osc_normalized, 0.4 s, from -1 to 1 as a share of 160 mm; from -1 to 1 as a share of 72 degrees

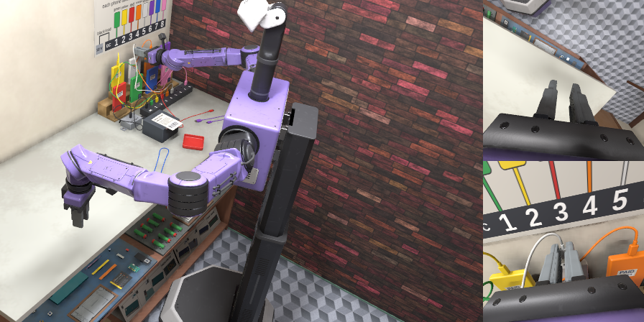R 651 -589 253, 93 -32 -17, -32 -95 0, 11. L 451 420 200, 0 0 -100, 0 100 0, 24. Base. Camera 5 1332 1215, 3 -80 -59, -97 -17 18

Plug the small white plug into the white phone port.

[0.004, 0.002, -0.065, 0.000, 0.000, 0.000, 1.00, 0.000, 0.000, 0.000, 0.000, 0.000, 0.000, 0.49, 0.000, 0.000, 0.000]
